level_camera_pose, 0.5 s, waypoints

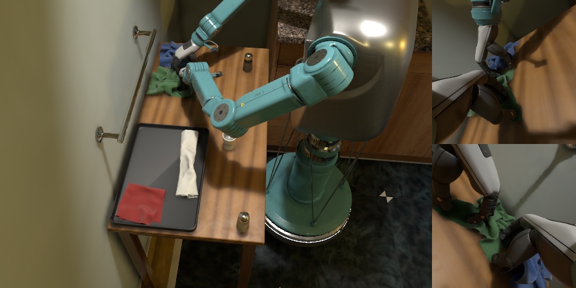R -128 1087 1179, -4 100 -1, -98 -4 -19, 35, tips 15 22 125, 21 72 126, 4 72 125. L -106 1088 1068, -2 100 4, 49 5 -87, 34, tips 15 -22 124, 21 -71 125, 4 -72 125. Base. Camera 1107, 0 81 59, 100 0 0
R468772545496600499402496481035t500500500i500500500m500500500 L474772517498600504549505413034t500500500i500500500m500500500 B500500500

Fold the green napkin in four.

R468774545496600499402496482034t500499500 L474774517498600503550503413034m500499500
